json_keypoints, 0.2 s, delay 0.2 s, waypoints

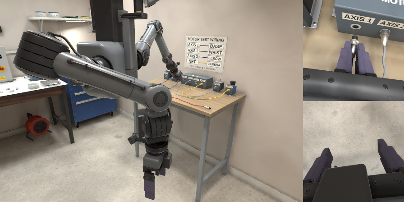R 402 -418 41, 0 0 -100, 0 -100 0, 94. L 189 839 57, 32 61 -73, 89 -46 1, 13. Base. Camera 560 -856 497, -34 87 -36, 93 37 0
{"right": {"points": [402.2, -418.3, 160.8, 402.3, -361.3, 40.8, 402.2, -475.3, 40.8]}, "left": {"points": [150.6, 765.7, 144.0, 203.7, 831.2, 57.1, 174.2, 846.4, 56.9]}, "base": [0.0, 0.0, 0.000]}

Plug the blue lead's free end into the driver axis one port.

{"right": {"points": [402.2, -418.2, 160.7, 402.2, -361.2, 40.7, 402.2, -475.2, 40.7]}, "left": {"points": [153.8, 769.5, 140.6, 200.3, 838.5, 53.5, 182.5, 847.6, 53.5]}, "base": [0.2, 0.0, 0.000]}
